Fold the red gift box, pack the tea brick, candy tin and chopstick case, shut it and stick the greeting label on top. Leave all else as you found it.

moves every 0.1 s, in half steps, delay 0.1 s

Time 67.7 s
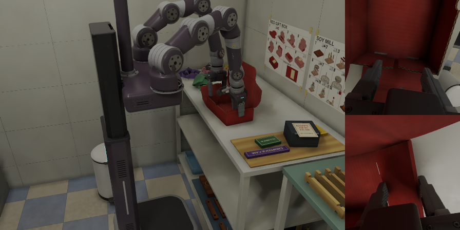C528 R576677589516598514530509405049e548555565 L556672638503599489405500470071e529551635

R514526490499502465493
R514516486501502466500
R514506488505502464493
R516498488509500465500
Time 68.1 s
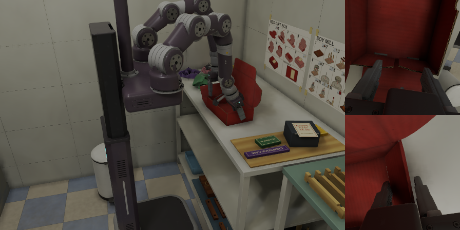C528 R579682587541590514530501405035e543562567 L556672638503599489405500470071e529551635

R516496490509500465493
R513496494509502467500
R509500495508502475493e471534488 L496514497502500500500e506510501
R507510495
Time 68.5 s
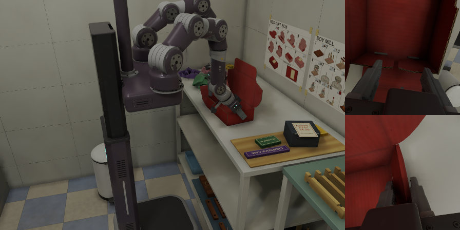C528 R581681586561577520530501405026e540567569 L556672638503599489405499470071e529551635

R498500500497500506493 L500498498500500500500
Re520486519 Le498500500
hold
hold
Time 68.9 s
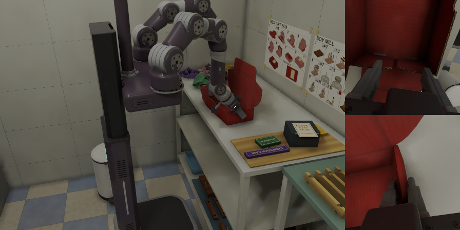C528 R581680586560577521531502405020e539567568 L556672638502599489405499470071e529551635

R499500496
hold
hold
hold
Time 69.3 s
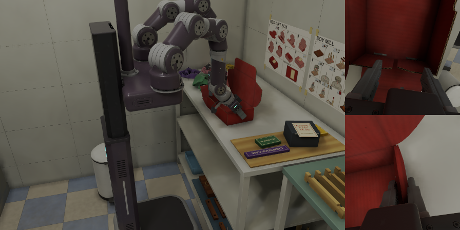C528 R581681586560577520530501405020e540567569 L556672638503599489405499470071e529551635

R501500494499502494500 L494508497502500498500
R501504490499502490500 L492514497504500499500
R501508490499502492496
R503514492499502496490 L492514497500500500503
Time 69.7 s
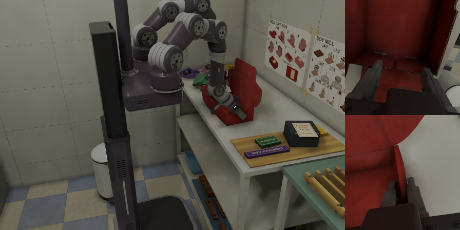C528 R581681586563575520530501405019e540569569 L556672639504599491405500470070e529551634

R503518494 L495514495500500500503
R500500500500500500505 L500500498
hold
hold
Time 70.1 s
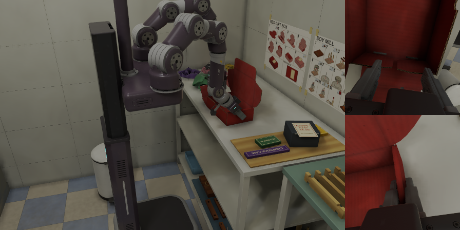C528 R581681586563574521531501405020e540569569 L556672639503599490405500470073e529551634

hold
hold
R506502499498498500497 L495508495
R510508501498498500496 L493514495
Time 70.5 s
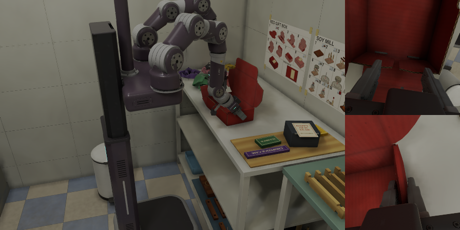C528 R582681586563574521531501405020e540569569 L556672639503599490405500470073e529551634

R510512501498498500500 L493516495
R506514501498500498493 L493516495
hold
hold
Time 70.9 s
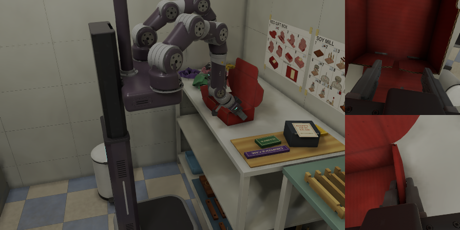C528 R583682586563575522532500405015e541570568 L556672638503600491405501470072e529551634

hold
R504510501500500500494
R504510503500500498504
R504510503498502498500
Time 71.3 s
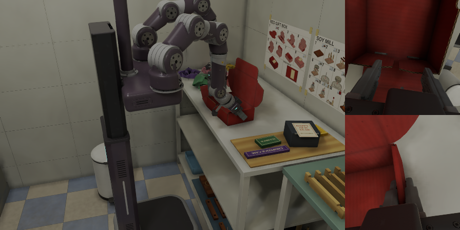C528 R583682586563575522532501405014e541570568 L556672638503600491405500470072e529551634

hold
R504510503500502498504
hold
hold
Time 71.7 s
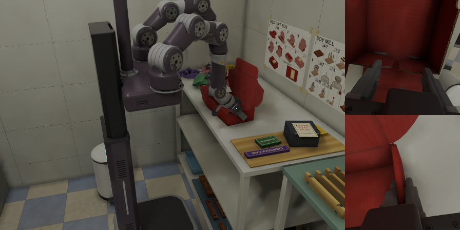C528 R583682586563575522532500405014e541570568 L556672638503600491405500470072e529551634

hold
hold
hold
hold
